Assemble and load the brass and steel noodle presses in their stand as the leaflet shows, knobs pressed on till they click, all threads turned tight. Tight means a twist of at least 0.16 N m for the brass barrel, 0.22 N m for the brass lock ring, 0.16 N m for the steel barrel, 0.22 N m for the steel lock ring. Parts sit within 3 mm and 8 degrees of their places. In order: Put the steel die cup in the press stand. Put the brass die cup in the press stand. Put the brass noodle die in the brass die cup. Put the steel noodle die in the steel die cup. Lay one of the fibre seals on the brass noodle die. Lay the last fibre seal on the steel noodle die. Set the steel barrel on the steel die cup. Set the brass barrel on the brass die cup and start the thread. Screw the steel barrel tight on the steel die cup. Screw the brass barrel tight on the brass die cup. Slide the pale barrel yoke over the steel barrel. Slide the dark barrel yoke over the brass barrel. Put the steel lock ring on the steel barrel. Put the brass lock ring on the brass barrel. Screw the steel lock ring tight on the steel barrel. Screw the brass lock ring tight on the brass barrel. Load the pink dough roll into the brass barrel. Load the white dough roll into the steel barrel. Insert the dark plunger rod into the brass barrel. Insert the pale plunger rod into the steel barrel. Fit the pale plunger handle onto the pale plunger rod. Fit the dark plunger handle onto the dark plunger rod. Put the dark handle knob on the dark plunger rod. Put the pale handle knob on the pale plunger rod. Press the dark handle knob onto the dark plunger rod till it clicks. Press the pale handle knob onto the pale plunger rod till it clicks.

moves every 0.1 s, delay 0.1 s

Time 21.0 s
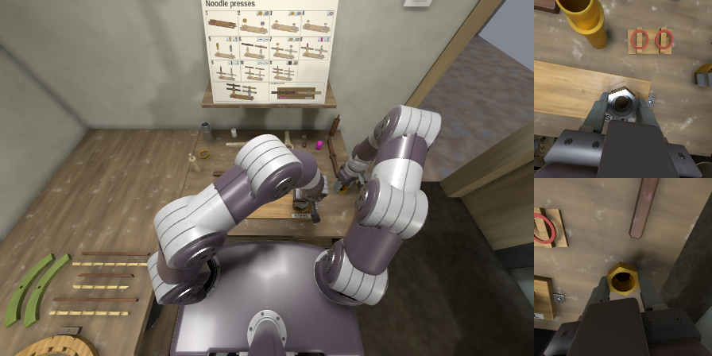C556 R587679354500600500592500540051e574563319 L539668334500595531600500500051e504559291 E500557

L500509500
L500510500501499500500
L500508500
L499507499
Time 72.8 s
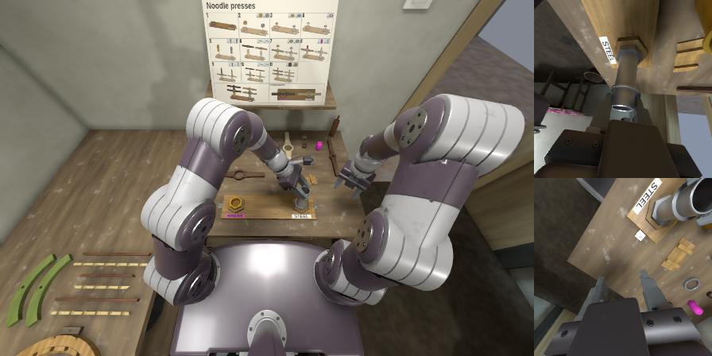C556 R577650332500600500423500564059e562540291 L540651332562575479532500595038e483553308 E500557

hold
L499500499500500500515
hold
hold
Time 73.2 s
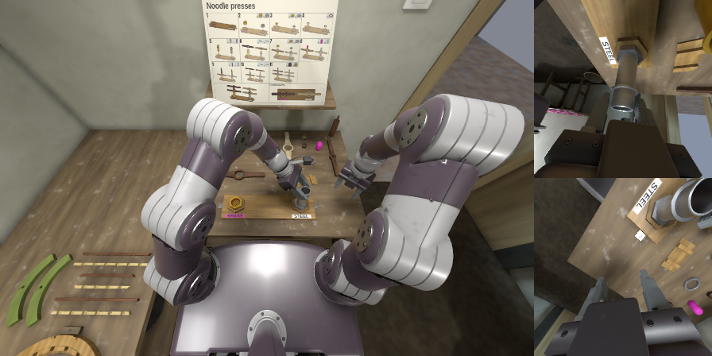C556 R577650332500600500423500564059e562540291 L540652332562576479532500595053e483553308 E500557

hold
L499497499
L499488499
L499479500
L496474504502499504500
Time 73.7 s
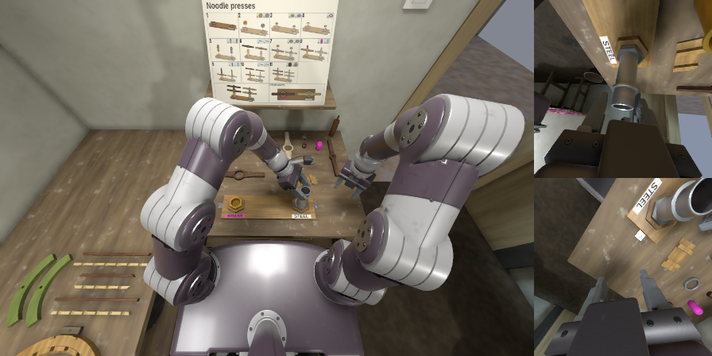C556 R577650332500600500423500564059e562540291 L540650332562576479532500595053e483552307 E500557

L492474511503496510500
L482481526505493518500
L473491541506490525506
L467502550507487531500
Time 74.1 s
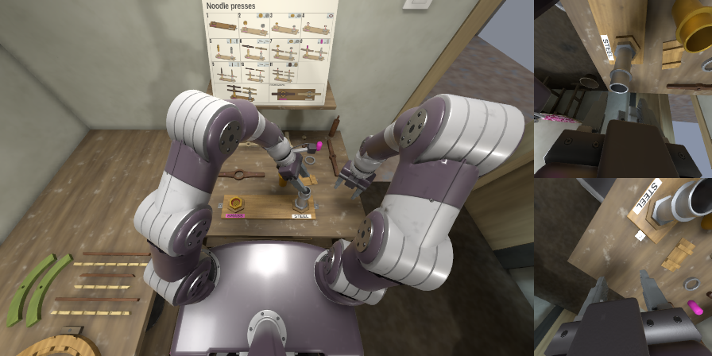C556 R577650332500600500423500564059e562540291 L536640338552584485526501596053e480545302 E500557

L466510550507486533500
L471519542505488529500
L479525529504491523500
L488524515503495514500
